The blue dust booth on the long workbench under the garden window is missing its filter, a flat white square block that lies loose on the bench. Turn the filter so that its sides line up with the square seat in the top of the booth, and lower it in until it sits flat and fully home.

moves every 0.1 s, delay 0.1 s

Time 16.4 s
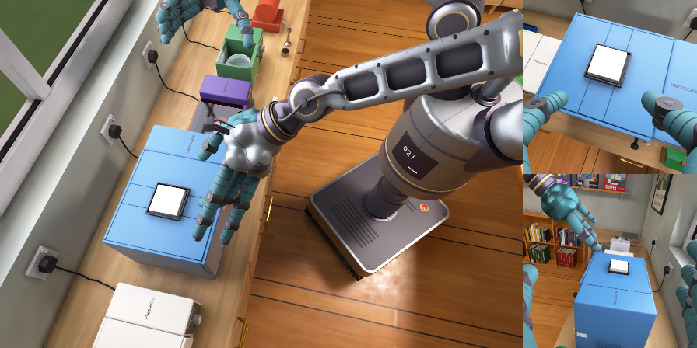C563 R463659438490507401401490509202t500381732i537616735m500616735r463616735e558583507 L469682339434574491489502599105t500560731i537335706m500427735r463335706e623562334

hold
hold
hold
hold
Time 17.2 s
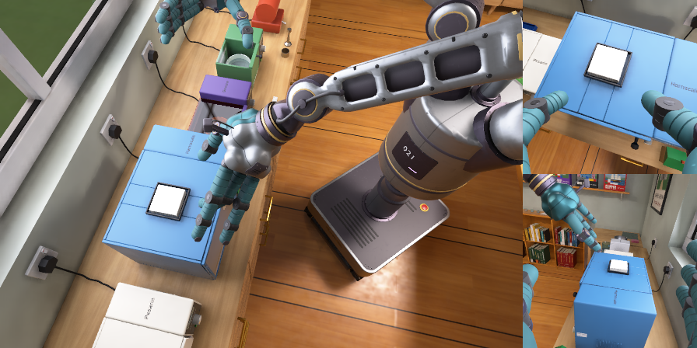C563 R463659438490507401401490509202t500381732i537616735m500616735r463616735e558582507 L468682339434575491489502599105t500560731i537335706m500427735r463335706e623563333

hold
hold
hold
hold
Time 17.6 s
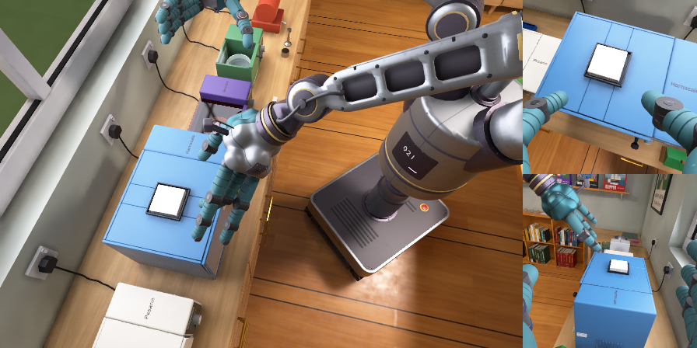C563 R463659438490507401401490509202t500381732i537616735m500616735r463616735e558582507 L468682339434575491489502599105t500560731i537335706m500427735r463335706e623563333

done
